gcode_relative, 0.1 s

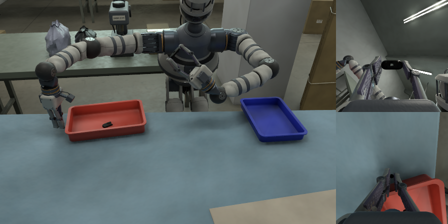R 423 -604 43, 0 0 -100, -97 26 0, 9. L 422 -130 313, -12 -70 70, -39 69 61, 53. Camera 1361 -265 722, -82 9 -57, 11 99 0

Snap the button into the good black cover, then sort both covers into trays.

T1 G91 G1 X0.4 Y4.3 Z15.2 A0.5 B-0.2 C0.2 S8.7
T2 G91 G1 X0.0 Y0.0 Z0.0 A0.0 B0.0 C0.0 S43.6
